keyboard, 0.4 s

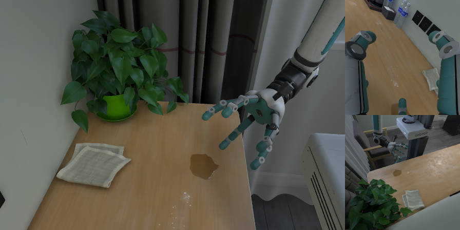R 144 448 483, -72 31 -62, -49 41 77, 149, tips 0 -82 147, 78 -26 147, 48 67 147, -48 67 147, -78 -26 147. Camera 651, 0 62 78, 100 -1 0

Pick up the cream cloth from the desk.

> a87 f16 w16 i4 e8 l6 x28 thumb 0 8 0 index -13 5 0 middle -8 -11 0 ring 7 -11 0 little 13 5 0
